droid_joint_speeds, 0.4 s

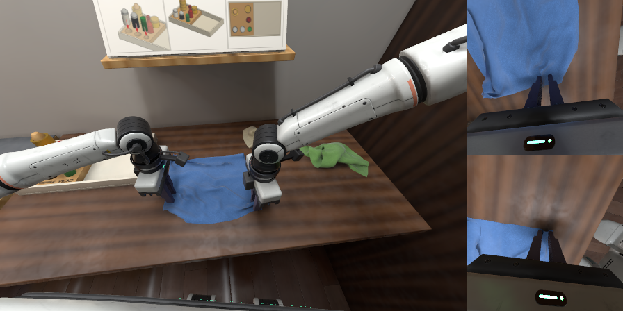R joints 113 9 -133 107 105 -48 158, 385 -53 813, 0 0 -100, -96 -26 0, 16. L joints 62 52 -73 116 -108 92 -24, 396 218 814, 1 0 -100, -100 -9 -1, 16. Torso joints 337. Base. Head 3 49. Camera 147 4 1303, 66 3 -75, 5 -100 0

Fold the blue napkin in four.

[-0.01, 0.00, 0.00, 0.00, -0.01, 0.01, 0.00, 0.92, 0.00, 0.00, 0.00, 0.00, 0.00, -0.01, -0.01, 0.91, 0.000, 0.000, 0.000, 0.000, 0.00, 0.00]
